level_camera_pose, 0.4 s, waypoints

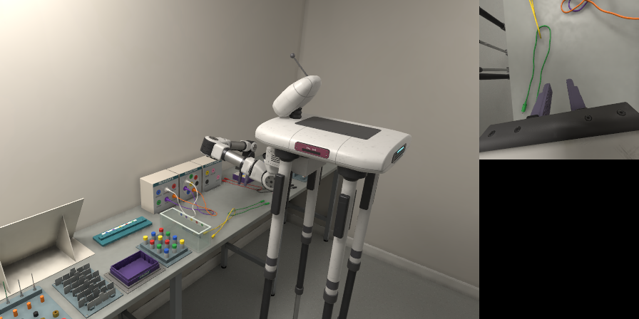R 63 840 1839, -16 94 -31, -88 1 47, 29. Base. Camera 966, 2 35 94, 100 -6 0
R516710710484594469412501547029 B500500500

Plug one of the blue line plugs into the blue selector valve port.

B504423499
